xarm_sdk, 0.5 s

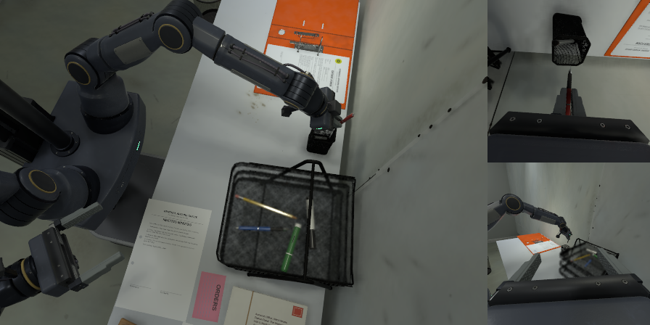R 337 -242 391, 68 73 -7, 73 -66 18, 110. L 783 220 187, 61 19 -77, -10 98 16, 9. Camera 623 -267 971, -10 36 -93, 97 22 -1
right.set_servo_cartesian([336.7, -241.9, 390.7, 111.4, -78.8, 115.9])
right.set_gripper_position(850)
left.set_servo_cartesian([782.5, 220.3, 186.5, 168.0, 38.0, 178.4])
left.set_gripper_position(67)

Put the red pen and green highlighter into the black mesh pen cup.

right.set_servo_cartesian([336.6, -242.1, 390.6, 111.2, -78.8, 116.2])
left.set_servo_cartesian([768.9, 231.9, 121.6, 168.1, 37.9, 178.5])
left.set_gripper_position(3)
